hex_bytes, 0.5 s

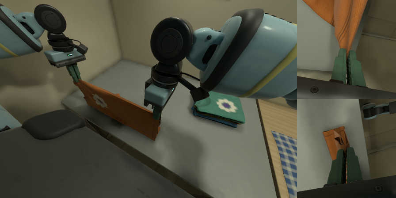R 28 273 172, -9 99 -15, -48 -17 -86, 4. L -321 274 362, -8 99 -15, -47 -16 -87, 4. Base. Head 29 49. Camera 1253, 0 75 66, 100 0 0

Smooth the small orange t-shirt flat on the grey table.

8028E28157BE7F17FDF207F38E38117BA7FE7FFF2F800800800800800
